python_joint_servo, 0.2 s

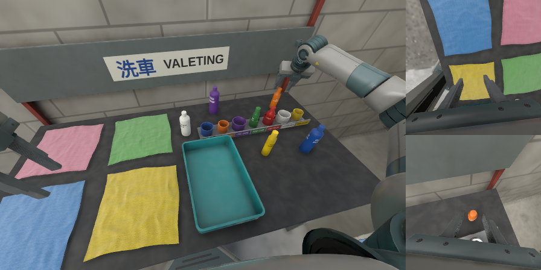R joints 75 60 -66 82 -118 77 -139, 752 -563 142, 46 -18 -87, -36 -93 0, 56. L joints 139 71 -122 139 -66 81 -26, 373 309 228, 0 -14 -99, 100 1 0, 61. Torso joints 651. Base. Head -12 48. Camera 132 -17 574, 65 -14 -74, -21 -98 0
right.servo_j([1.315, 1.051, -1.160, 1.426, -2.062, 1.336, -2.419])
right.gripper.move(0.056)
left.servo_j([2.424, 1.237, -2.125, 2.430, -1.147, 1.422, -0.456])
left.gripper.move(0.061)
torso.move(0.651)
base.move(0.000, 0.000, 0.000)
head.move(-0.209, 0.837)

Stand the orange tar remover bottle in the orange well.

right.servo_j([1.292, 1.035, -1.167, 1.390, -2.076, 1.296, -2.428])
